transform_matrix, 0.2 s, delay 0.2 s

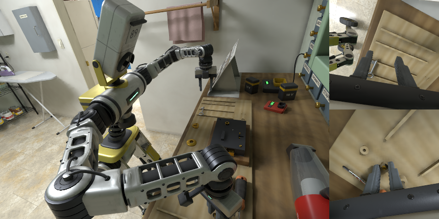R 482 -315 34, 0 0 -100, -79 61 0, 17. L 384 314 111, 0 0 -100, 100 10 0, 45. Base. Camera 491 -573 539, -33 79 -52, 94 31 -14
right matrix: -0.610 -0.792 0.001 0.482 -0.792 0.610 0.004 -0.315 -0.004 0.002 -1.000 0.034; gripper: 0.017
left matrix: -0.096 0.995 0.002 0.384 0.995 0.096 -0.001 0.314 -0.002 0.001 -1.000 0.111; gripper: 0.045
base: 0.000 0.000 0.000

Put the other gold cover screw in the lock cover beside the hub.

right matrix: -0.608 -0.794 0.000 0.482 -0.794 0.607 0.004 -0.314 -0.004 0.003 -1.000 0.039; gripper: 0.000
